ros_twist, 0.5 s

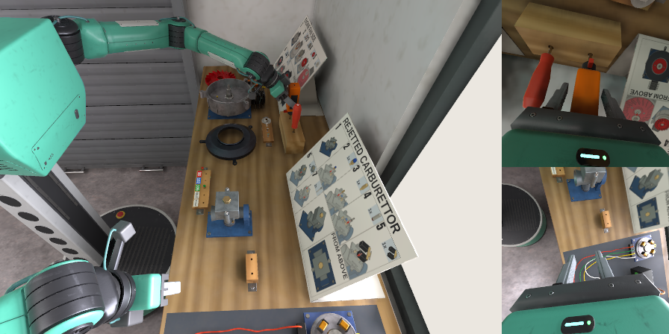R 517 -380 232, 24 35 -90, 96 4 27, 39. L 805 360 157, 69 8 -72, -12 99 0, 65. Base. Camera 694 -529 764, -4 66 -75, 100 6 0

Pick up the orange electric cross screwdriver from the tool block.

right_twist: {linear: {x: 0.000, y: 0.000, z: 0.000}, angular: {x: 0.00, y: 0.00, z: 0.00}}
right_gripper: {position: 0.039}
left_twist: {linear: {x: 0.002, y: 0.001, z: -0.001}, angular: {x: 0.02, y: -0.01, z: 0.02}}
left_gripper: {position: 0.025}
cmd_vel: {linear: {x: 0.000, y: 0.000}, angular: {z: 0.000}}
